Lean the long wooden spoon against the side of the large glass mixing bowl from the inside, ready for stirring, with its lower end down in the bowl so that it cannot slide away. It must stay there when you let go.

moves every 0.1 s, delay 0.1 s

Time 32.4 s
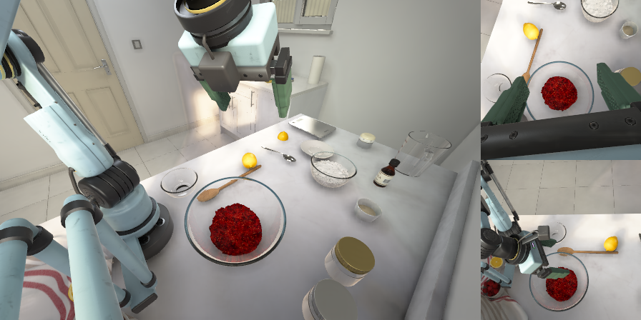C538 R509530324530582548590493457094

hold
R499503503498498498500
R498508508496494495500
R496519517491486489500
R494530526485477483500
R492538533480470479500
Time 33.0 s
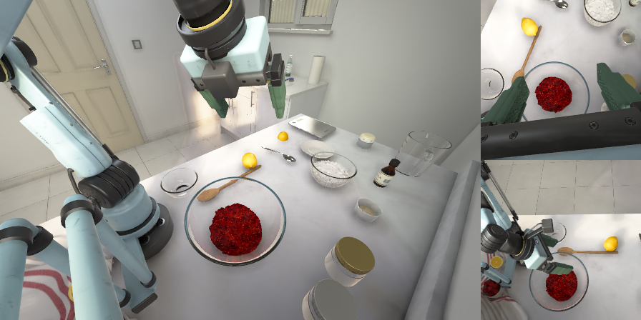C538 R508535328532583546593481469094

R492542536478466478460
R492544536477464478460
R492546536477462479460
R493547534477461480467
R493548533476459481500
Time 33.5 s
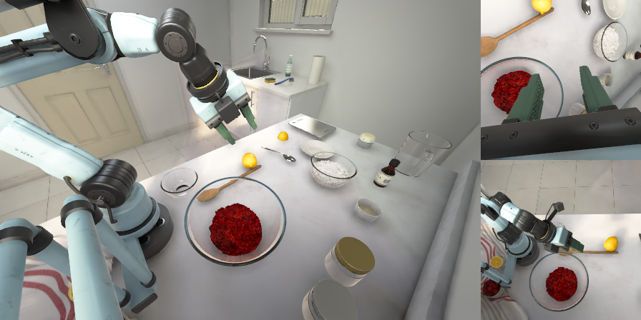C538 R504556345540585535578449536044

R494549531476458483500
R495550530477457485500
R496550527478457486500
R496550526478456487500
R497550525478456489500
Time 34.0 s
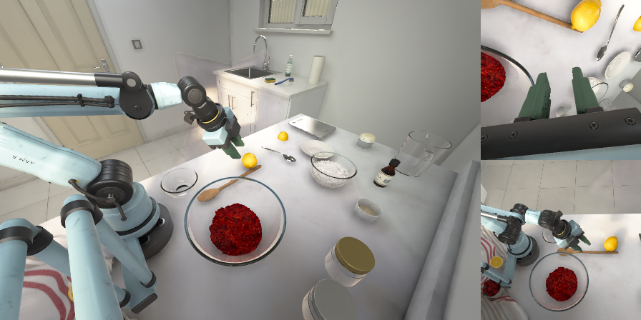C538 R502580360541586530516461591032

R497549524478456490500
R497546521480458492500
R498542518483461494500
R498533514487470496500
R499522509492480497500
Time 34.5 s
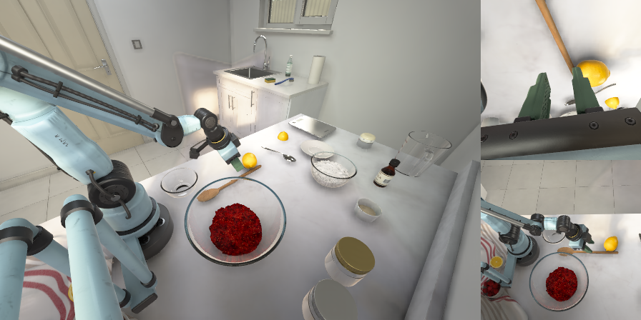C538 R501602370534590527448494585032

R499512505495489499500
hold
hold
hold
R501505500
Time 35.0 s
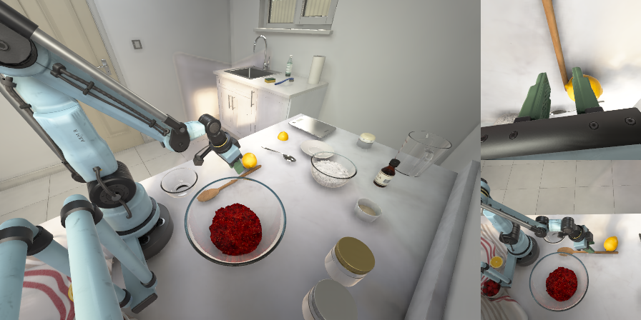C538 R501607372532591526437500578032

R502511501
R503520503
R504525504
R504525504
R503521503
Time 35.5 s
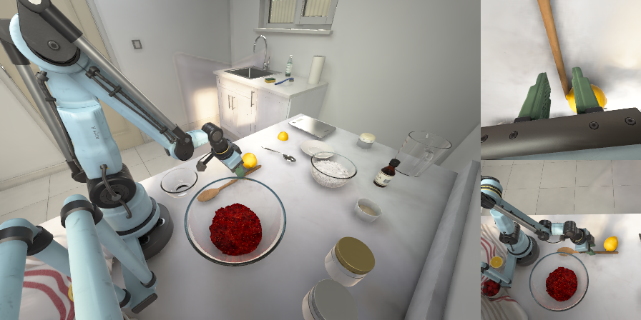C538 R502615373532591526437500578032

R502514502
R502509501
R501504500
hold
hold
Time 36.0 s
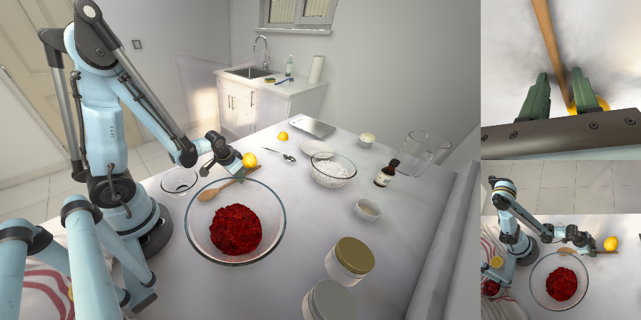C538 R503620374532591526437500578032

R500500500500500500468
hold
hold
hold
hold
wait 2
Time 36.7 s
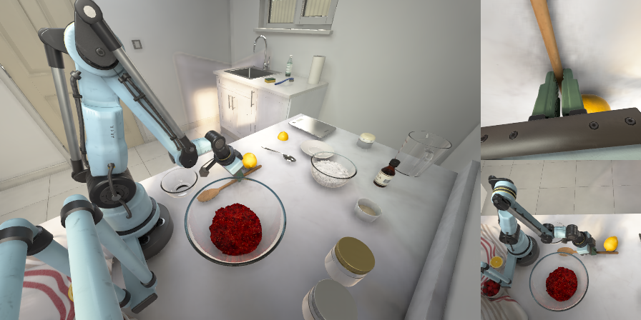C538 R503620374532591526437500578010

hold
R503497499
R508493499499502500500
R513485500498504500500
R517476501497505499500
R516464504497506499500
R513453506499506499500
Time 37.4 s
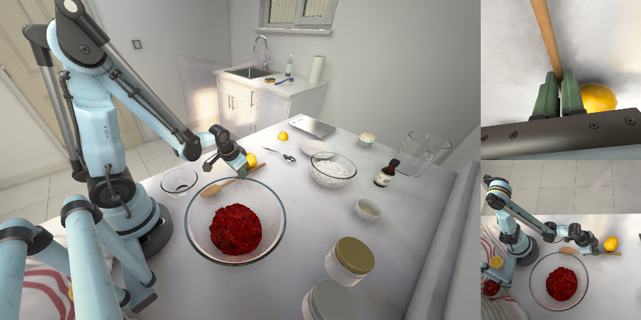C538 R507615374533592522440502580010

R509446504501505498500
R506443498503503497500
R504446485505500496500
R504452473507497495500
R505464464509495493500
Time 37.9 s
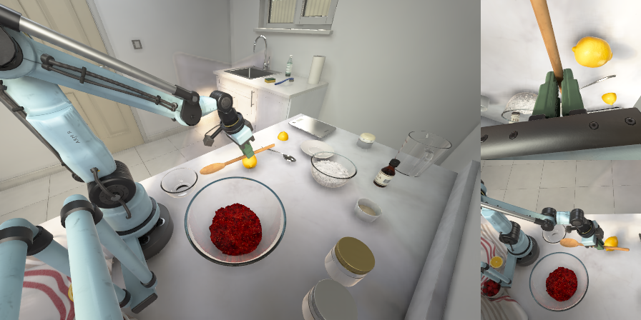C538 R511590373537591521446502584010

R505476461509494492500
R504488468507495492500
R503495478504497495500
R502499490502499497500
R501500496
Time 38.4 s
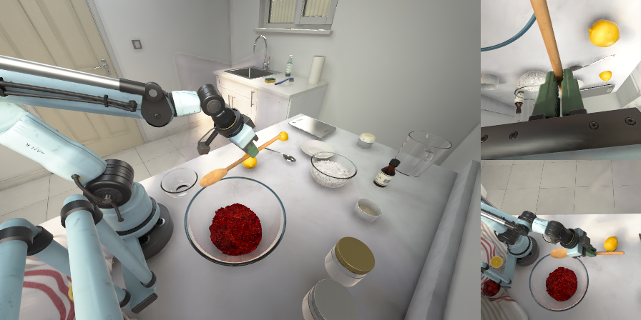C538 R513579358544583536439498579010

hold
hold
R502500495501499499500
R503500488502498497500
R505502478505496494500
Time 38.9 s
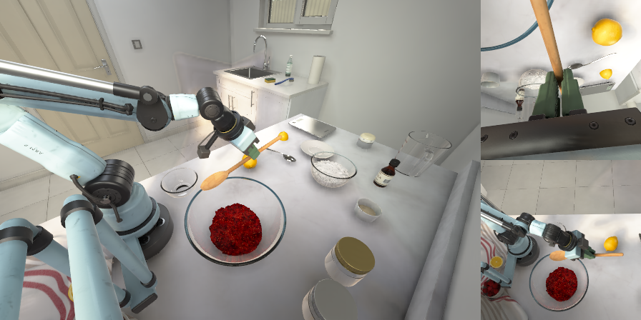C538 R514579356545581537438498579010

R506507471508495491500
R506512467510494489500
R505515468510495488500
R505516473509495488500
R505517479508496489500
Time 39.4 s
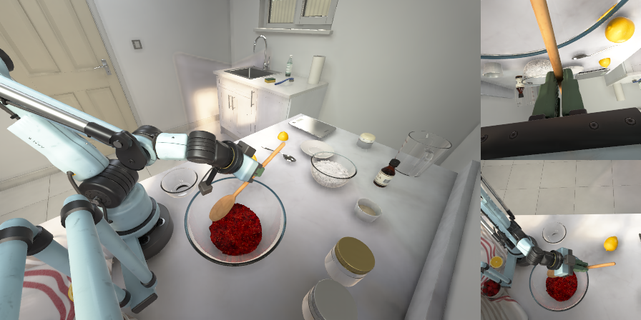C538 R516584342554566552432498573010

R504518487507497491500
R504518492506498493500
R503516496504498495500
R503513498503498496500
R502509500502499497500
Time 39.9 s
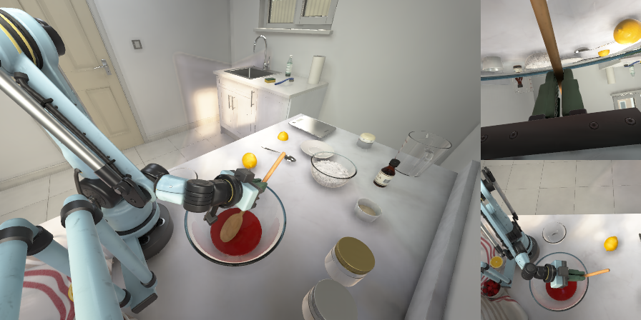C538 R518592337559553561428500570010

R501506500502499498500
R500503500501500499500
hold
hold
hold
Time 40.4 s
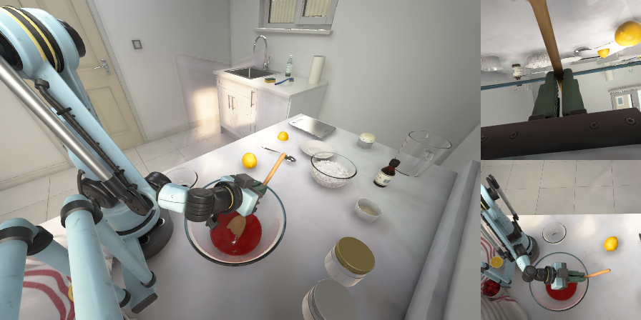C538 R519594337560550563428500569010

hold
hold
R500500500500500500528
hold
hold
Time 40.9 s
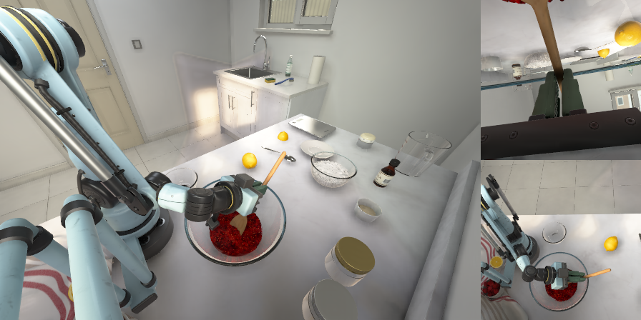C538 R519594337560550563428500569010

hold
hold
hold
R501499500
R501494500
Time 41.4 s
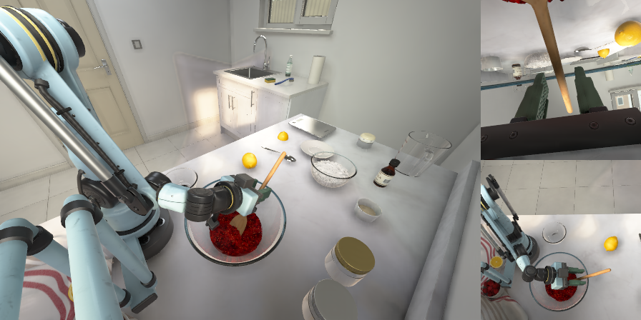C538 R519594337560550563428500569038

R500487500
R500475500
R500465500
R500458500
R500454500
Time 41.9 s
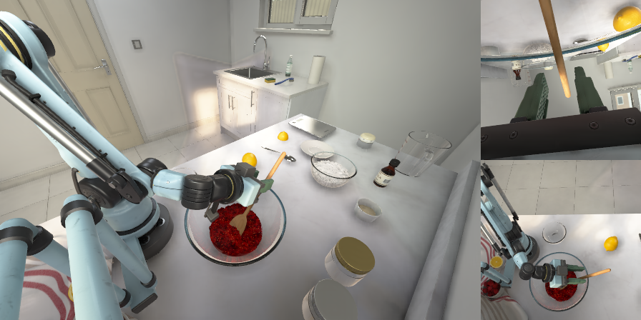C538 R519583336560550562428500569038

R500460500
R500471500
R500485501
R500494500
hold
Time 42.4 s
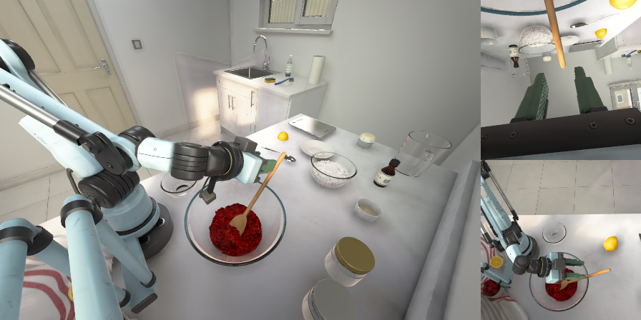C538 R519569337560550562428500569038

hold
hold
hold
hold
hold
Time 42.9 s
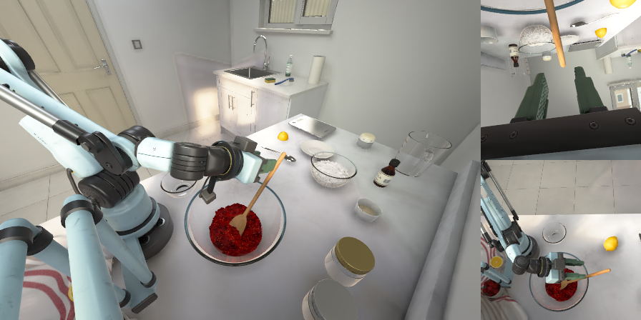C538 R519569336560550563428500569038

hold
hold
hold
hold
hold
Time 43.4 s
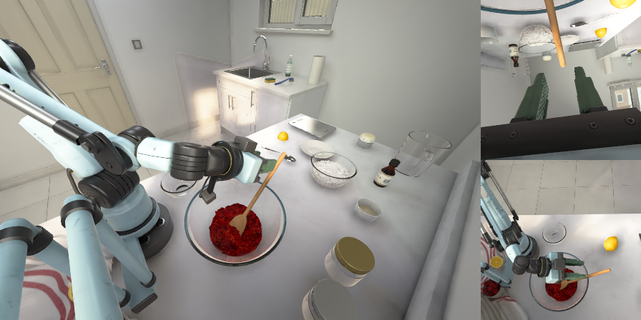C538 R519569336560550563428500569038

hold
hold
hold
hold
hold
